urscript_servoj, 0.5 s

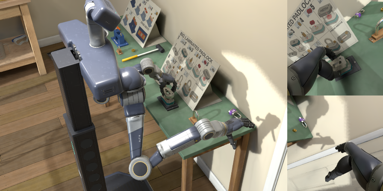R joints 101 43 -79 105 56 -45 -41, 496 -434 183, 50 -29 -82, 84 39 37, 96, tips 15 -12 123, 21 106 124, 4 106 125, -13 107 122, -28 104 102. L joints -67 2 44 117 -16 -84 21, 416 100 83, 0 1 -100, -100 -2 0, 42, tips 15 -18 124, 24 -75 125, 6 -75 126, -10 -42 56, -22 -41 51. Torso joints 660. Base. Camera -299 -1254 1346, 30 71 -64, 90 -42 -5
servoj([1.7687, 0.7515, -1.3796, 1.8409, 0.9859, -0.7845, -0.7150]) # right
rq_move(0) # right
set_thumb([0.015, -0.012, 0.123]) # right
set_index([0.021, 0.106, 0.124]) # right
set_middle([0.004, 0.106, 0.125]) # right
set_ring([-0.013, 0.107, 0.122]) # right
set_little([-0.028, 0.104, 0.102]) # right
servoj([-1.1749, 0.0336, 0.7713, 2.0411, -0.2772, -1.4663, 0.3588]) # left
rq_move(143) # left
set_thumb([0.015, -0.018, 0.124]) # left
set_index([0.024, -0.075, 0.125]) # left
set_middle([0.006, -0.075, 0.126]) # left
set_ring([-0.010, -0.042, 0.056]) # left
set_little([-0.022, -0.041, 0.051]) # left
set_torso([0.660])
set_base([0.000, 0.000, 0.0000])

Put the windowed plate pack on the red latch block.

servoj([-1.1766, 0.0282, 0.7691, 2.0373, -0.2773, -1.4613, 0.3658]) # left
rq_move(182) # left
set_thumb([0.017, -0.047, 0.116]) # left
set_index([0.023, -0.060, 0.122]) # left
set_middle([0.005, -0.060, 0.121]) # left
set_little([-0.021, -0.040, 0.051]) # left
